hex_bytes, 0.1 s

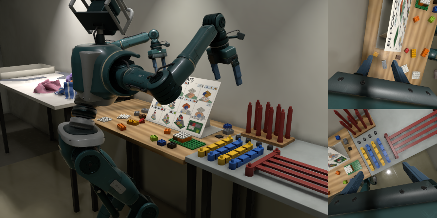R 230 220 1153, 30 94 16, 47 0 -88, 110. L -23 309 1919, 18 96 -21, -76 0 -65, 54. Base. Camera 584, 0 28 96, 100 1 0

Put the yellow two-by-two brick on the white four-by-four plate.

8008008008008008000007827A890D7C9808889825800800800
